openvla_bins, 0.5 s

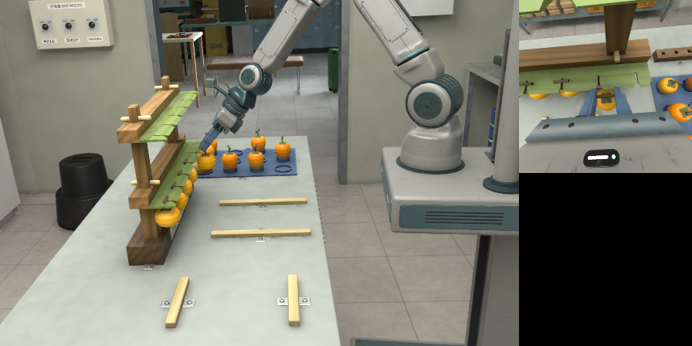R -148 -78 1390, -62 73 30, 3 -36 93, 30. Base. Camera 581, -5 -93 -36

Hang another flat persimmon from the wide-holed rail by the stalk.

125 131 121 128 130 129 70 128 128 128
